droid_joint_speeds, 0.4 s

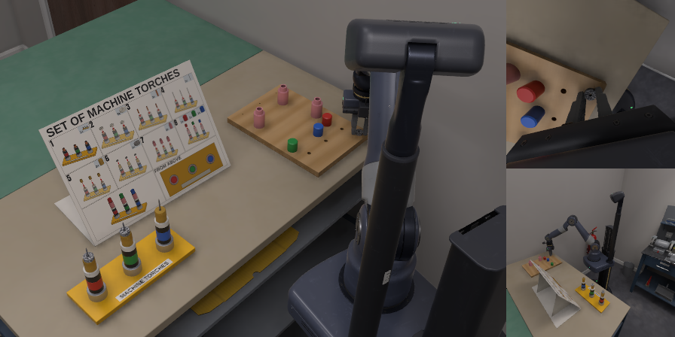R joints 36 48 74 0 57 0, 483 -306 32, 1 0 -100, -60 -80 0, 21. Torso joints 520. Base. Camera -514 693 1147, 62 -40 -67, -54 -84 0

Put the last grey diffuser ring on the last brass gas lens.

[-0.05, -0.08, 0.07, 0.00, 0.01, 0.03, 1.00, 0.000, 0.000, 0.000, 0.000]
